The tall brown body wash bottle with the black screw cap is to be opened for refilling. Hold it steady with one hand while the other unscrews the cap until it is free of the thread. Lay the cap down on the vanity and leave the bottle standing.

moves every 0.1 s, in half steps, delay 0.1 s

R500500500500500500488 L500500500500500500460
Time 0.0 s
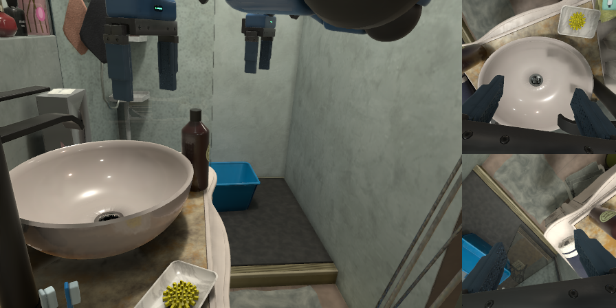C521 R519522463500600500459500409094e573487409 L470522372500600500458500409094e523484316

R499502497501500503500 L503500508500506500460
R498504495501498507500 L507498520500514500460
R494508489502494512500 L510498542500524500500
R492514483501492518500 L514498563500530500460
R490520478502490525500 L520498576500534500500
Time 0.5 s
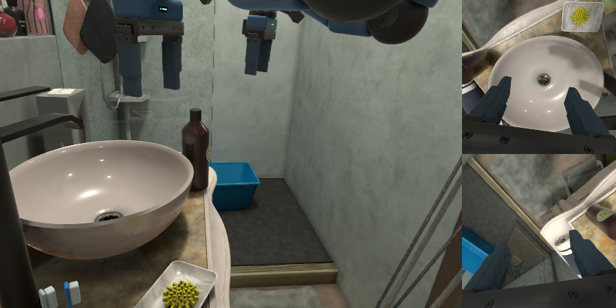C521 R517524460491600501462497407082e576489405 L472522380500600500444500417061e522481321

R488524473503488528500 L521498583500536500500
R485524470504486530500 L522498586502536501500
R486524468503486534500 L522498586502534501500
R486524468503486534500 L523498584500534500500
R486522468505486533500 L522498586500536500500
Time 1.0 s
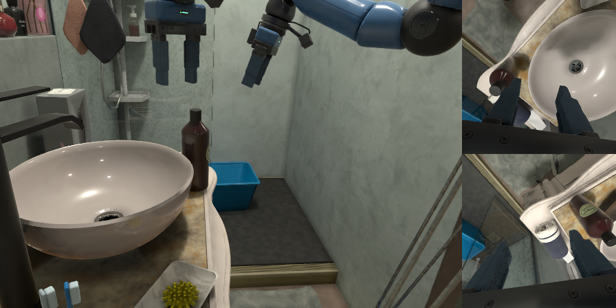C521 R514530453466594501474492404082e586492396 L477521401500600500422500437050e521474333

R486522468505486533500 L521498583502536501500
R486524468503486534500 L519498578503534499500
R486524468503486534500 L516498564501534498500
R486522466504486532500 L512498544500536500500
R486520466505486533500 L507498525502540501500
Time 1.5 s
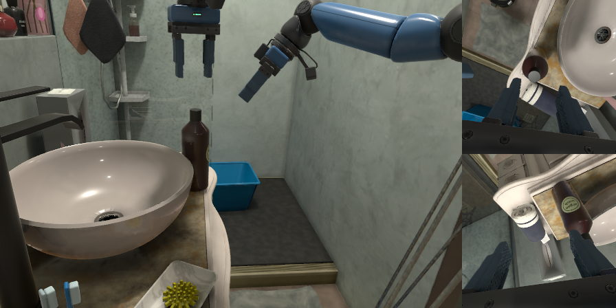C521 R510537443436577497492490401082e598493383 L483521422500600499404500471050e519458351

R488520467505486535500 L501498507502548501500
R489520465503486534500 L500500500500560500500
R489520465504486532500 L501500498500572500500
R490522467504486532500 L500500500500582500500
R492520468504486532500 L500500500500590500500
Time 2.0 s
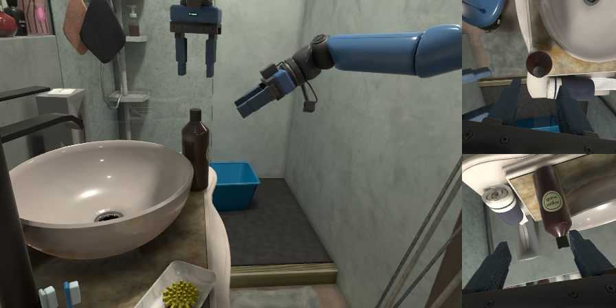C521 R507542435418556491506493400082e601492378 L483521423500600500403500523050e519457352

R493518471504488530500 L500500500500594500500
R494514473504488526500 L500500500500596500500
R495510481503492519500 L500500500500596500500
R497506486501494513500 L500498500500596500500
R497504492501496507500 L501498498500596500500
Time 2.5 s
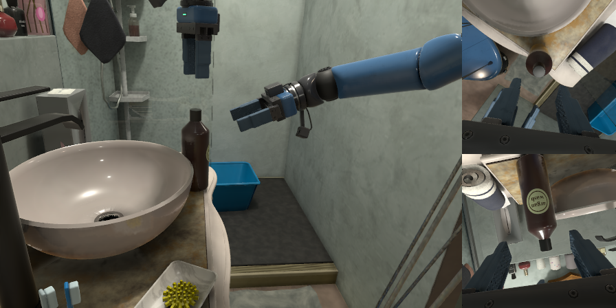C521 R505546428408536484517499401082e601492378 L483521423500600500457500590050e519457352

L501500498500596500500
L500500500500592500500
L500500500500586500500
L500498500500578500500
L500500500500568500500
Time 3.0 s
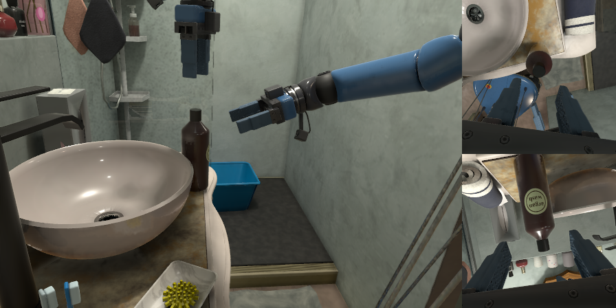C521 R505547428408535483518500402082e601492378 L483521423500600500546500589050e519457352

L500500500500556500500
L501500498500544500500
L500498500500534500500
L500498500500524500500
L500500500500514500500
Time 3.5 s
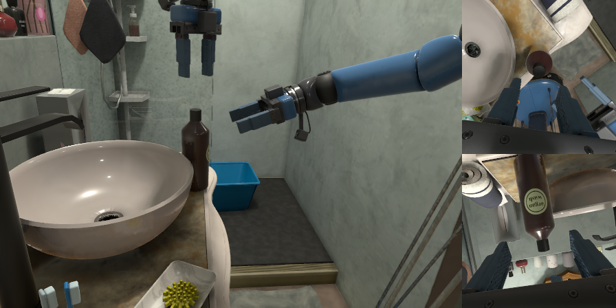C521 R505547427408535483518500402082e601492378 L483521423500600500576500565050e519457352

hold
hold
L500498500
R501504498 L500504500
R501518498e500518500 L500518500e500520500
R500536500e500536500 L500534500e501538498
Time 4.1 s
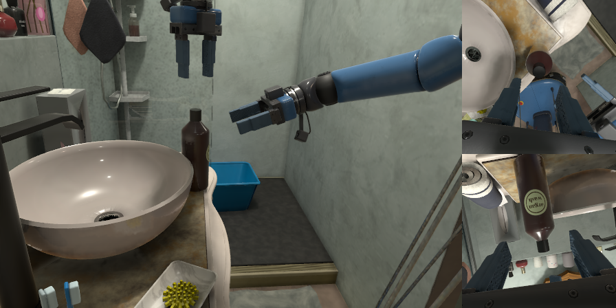C521 R505547427408535483518500402082e601492378 L483522423500600500578500562050e519457352

R500546500e500544500 L500546500e501546498
R500544500e500542500 L500544500e500542500
R500536500e501540498 L500538500e500542500
R500522500e502532496 L500522500e501532498
hold
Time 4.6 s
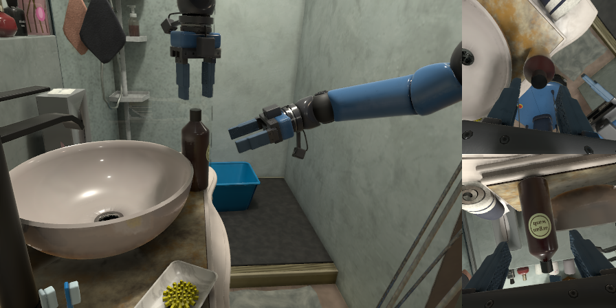C521 R505559427408535483518500402082e601503378 L483534423500600500578500562050e519468352

hold
hold
hold
hold
R490500498
R477498497
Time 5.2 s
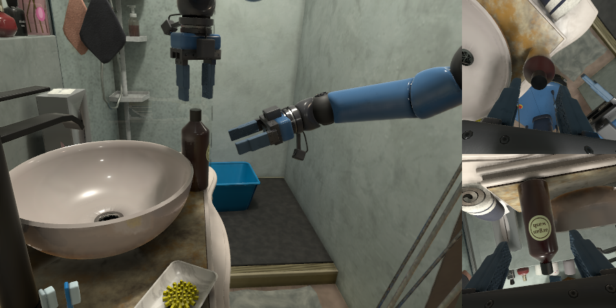C521 R505559427408535483518500402082e601505378 L483533423500600500578500562050e519470352

R462498492
R447498490 L500502500
R441498490 L500508500
R441498490 L500514500
R444498489 L500522500
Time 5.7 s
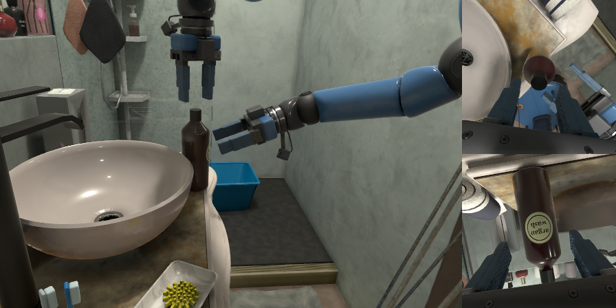C521 R493559425408535483518500402082e598505383 L483534423500600500578500562050e518469352

R450498489 L500528500
R460500492 L500530500
R470500494 L500528500
R480500496 L500524500
R488498497 L501518498
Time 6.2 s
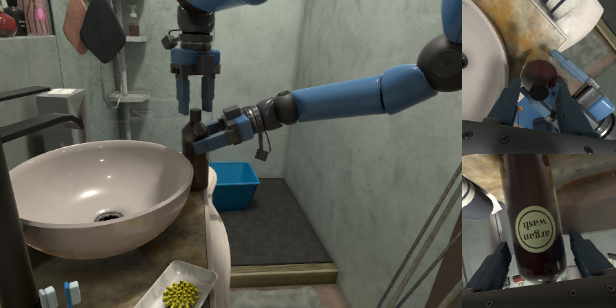C521 R481559423408535483518500402082e592505388 L483542423500600500578500562050e518468353

hold
L500502500
R500500500500500500476 L500500500500500500460
L500500500500500500460
L500500500500500500460
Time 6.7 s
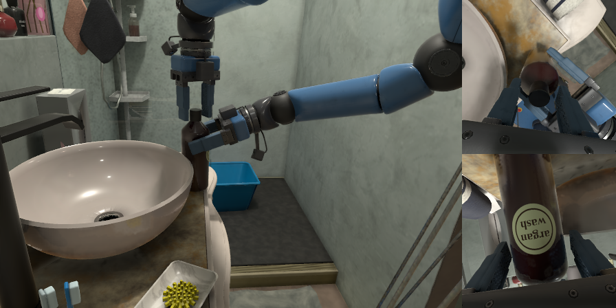C521 R479559423408535483518500402082e591505389 L483544423500600500578500562050e518467354

hold
L502498501500500500460
L502498501500500500467
hold
L500498500
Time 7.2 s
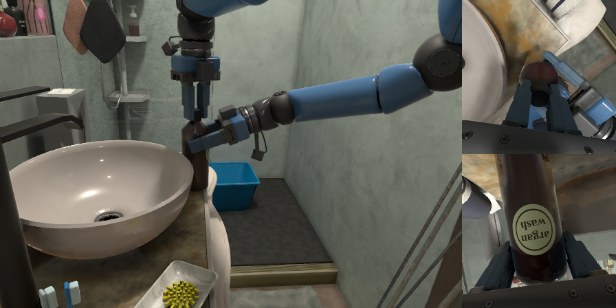C521 R479559423408535483518500402065e591505389 L483544423500600500578500562025e518466354

R500500500500500500491
hold
hold
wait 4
L500496500500494500500
L500496500500486500500
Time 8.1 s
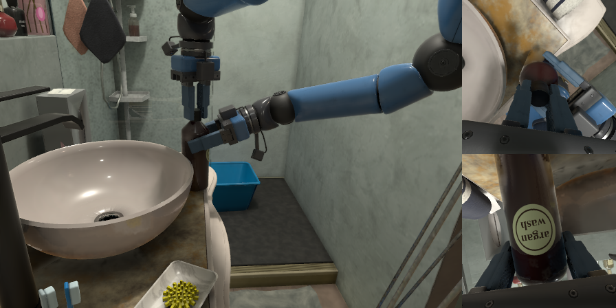C521 R479559423408535483518500402065e591505389 L483544423500600500578500562024e518466354

L500496500500474500500
L500496500500460500500
L500496500500448500500
L500496500500436500500
L500496500500422500500
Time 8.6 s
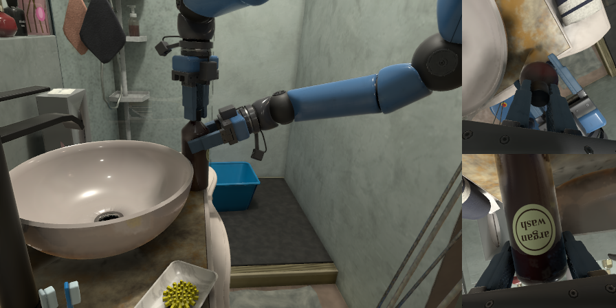C521 R479559423408535482519500402065e591505389 L483544423500600500558500582024e518467354

L500496500500408500500
L500496500500402500500
L500496500500400500500
L500496500500398500500
L501496498500398500500
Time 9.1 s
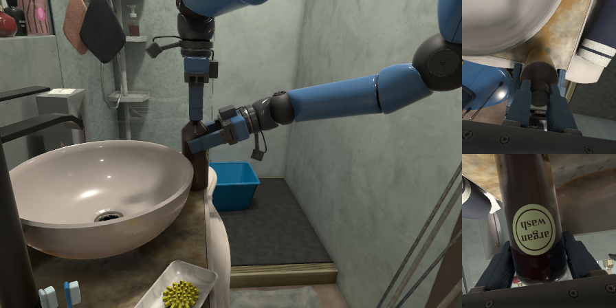C521 R479559423408535483518500402065e591505389 L483544424500600500477500597024e518466354

L499496497500398500500
L499496497500398500500
L501496498500398500500
L501496498500398500500
L501496498500398500500
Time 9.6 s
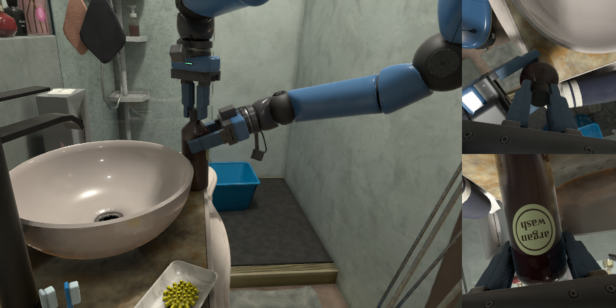C521 R479559423408534483519500402065e591505389 L483544424500600500404500527024e518467353

L501496498498398499500
L501496498498398499500
L501496498500398500500
L501496498500398500500
L501496498498400499500
